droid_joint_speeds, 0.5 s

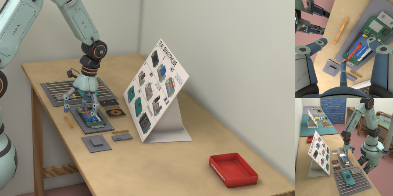R joints -14 18 122 0 43 15, 321 98 59, -20 -1 -98, 98 -1 -20, 95, tips 0 -55 147, 49 26 147, -50 26 147. Torso joints 240. Base. Camera -189 -1517 907, 40 82 -42, 91 -41 7

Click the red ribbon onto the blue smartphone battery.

[-0.05, 0.13, -0.15, 0.01, 0.02, 0.02, 0.44, 0.000, 0.000, 0.000, 0.000, 0.000, 0.000, 0.000, 0.000, 0.000, 0.000, 0.000, 0.000, 0.000]
